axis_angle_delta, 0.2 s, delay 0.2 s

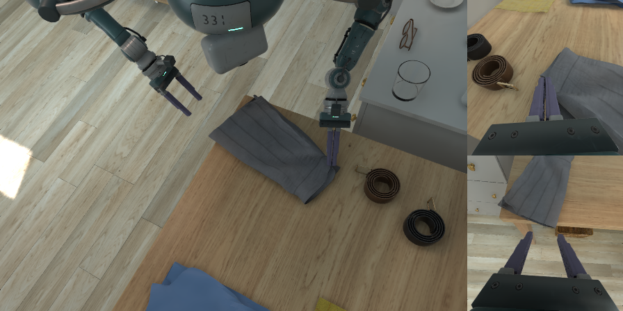R 98 -140 853, 27 58 -77, 91 -43 -1, 52. L 260 268 797, 76 -3 -64, -5 -100 0, 2. Camera 749 123 1744, -47 -12 -88, -6 99 -11

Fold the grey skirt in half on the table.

right position: 0.0 0.0 0.0
left position: 0.3 0.3 -1.9; rotation: 0.00 0.00 1.00 3.0; gripper: 0.0
